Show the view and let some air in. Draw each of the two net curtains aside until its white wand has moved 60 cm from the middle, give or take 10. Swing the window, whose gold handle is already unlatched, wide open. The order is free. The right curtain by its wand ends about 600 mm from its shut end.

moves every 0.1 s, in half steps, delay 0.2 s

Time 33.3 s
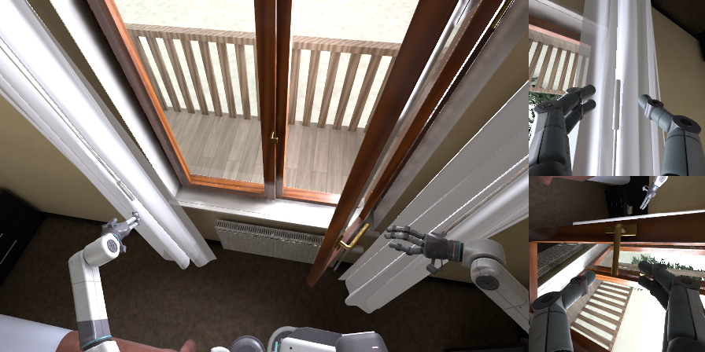C556 R594716330417542538462409518059t500461645i512537647m488538646e692718231 L355751368482562576403500476060t500539646i512462647m488462647e397726236

hold
hold
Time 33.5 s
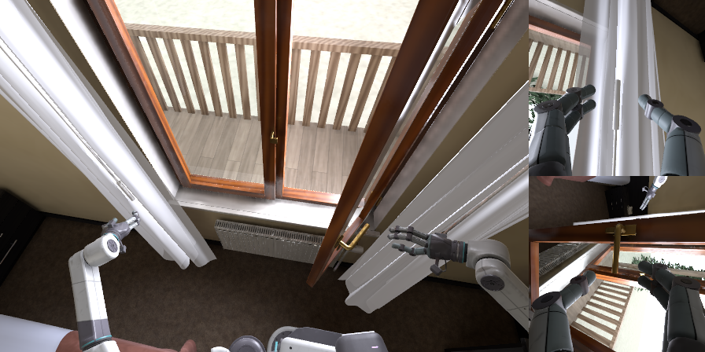C556 R595715330417542537462409518059t500461645i512537647m488538646e692719230 L355751368482562576403500476060t500539646i512462647m488462647e397726236

hold
hold
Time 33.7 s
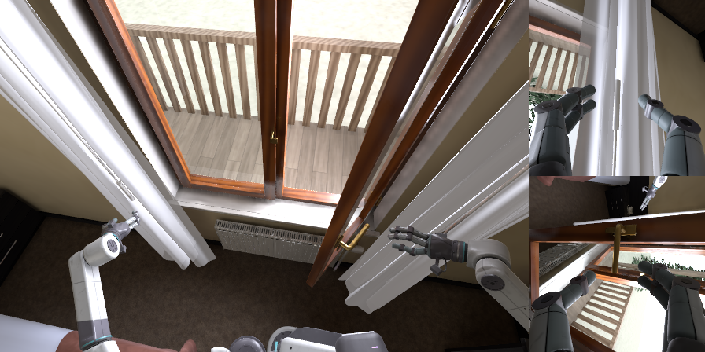C556 R595715330417542537462409518059t500461645i512537647m488538646e692719230 L355751369482562576403500476060t500539646i512462647m488462647e397726236

hold
hold
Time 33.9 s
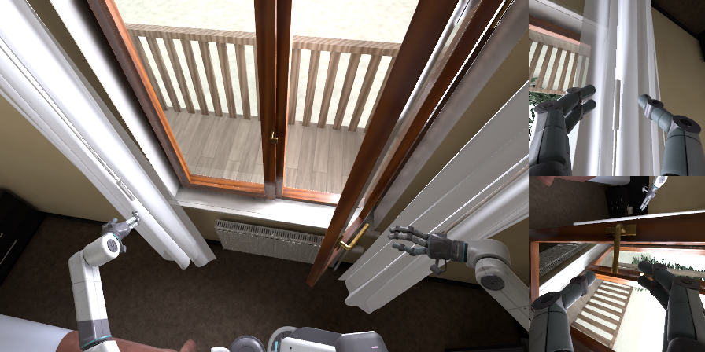C556 R595715330417542537462409518059t500461645i512537647m488538646e692719230 L355751369482562576403500476060t500539646i512462647m488462647e397726236

hold
hold
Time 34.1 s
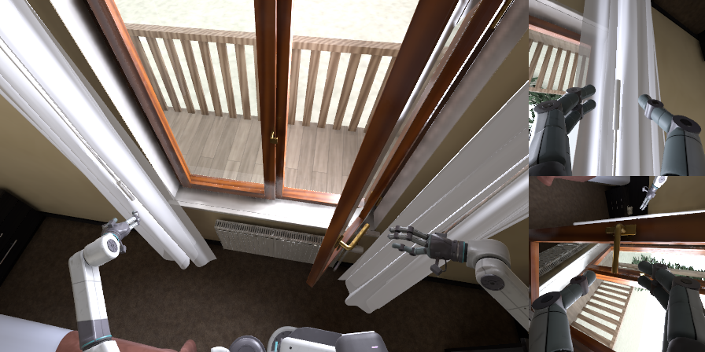C556 R595715330417542537462409518059t500461645i512537647m488538646e692719230 L355751369482562576403500476060t500539646i512462647m488462647e397726236

hold
hold
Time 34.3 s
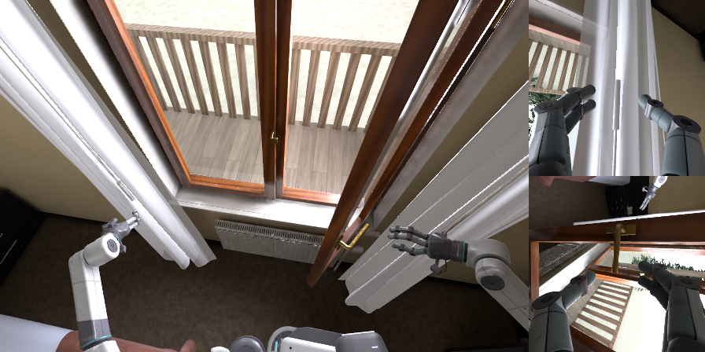C556 R595715330417542537462409518059t500461645i512537647m488538646e692719230 L355751369482562576403500476060t500539646i512462647m488462647e397726236

done
